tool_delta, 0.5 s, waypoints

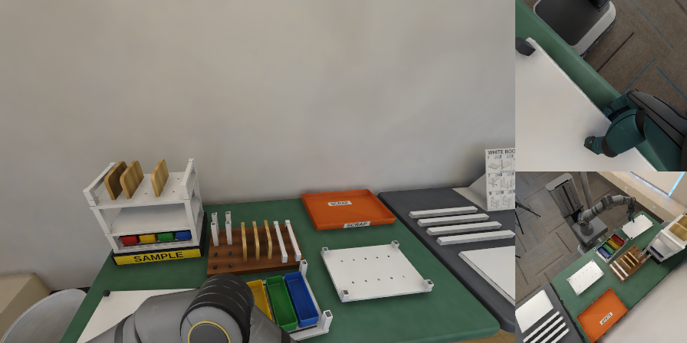R -319 671 220, -4 56 83, 2 83 -56, 21, tips 13 22 105, 17 56 106, 4 56 105. Base. Camera 1439, 0 52 86, 100 0 0

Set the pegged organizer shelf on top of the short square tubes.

R500499501500500500480t500502499i500498499m500492500 B500500500
